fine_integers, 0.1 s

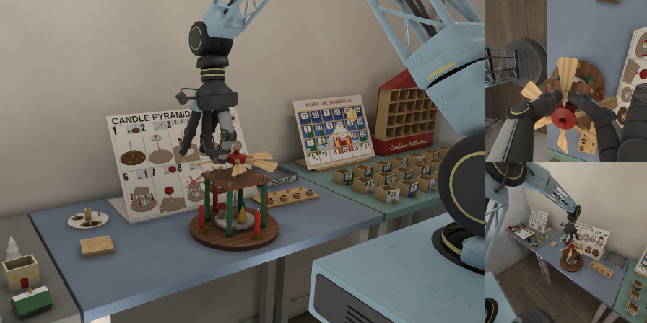R 706 51 214, -24 7 -97, 97 2 -24, 7, tips 0 -18 176, 30 123 159, 0 12 177, -30 123 158. Camera -199 604 534, 78 -54 -30, -56 -83 3
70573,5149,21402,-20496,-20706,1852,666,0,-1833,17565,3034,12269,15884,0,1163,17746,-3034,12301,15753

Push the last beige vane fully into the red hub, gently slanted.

70587,4806,21363,-20493,-20702,1861,0,0,-870,17221,3034,12503,15682,0,-673,16852,-3034,12304,15748
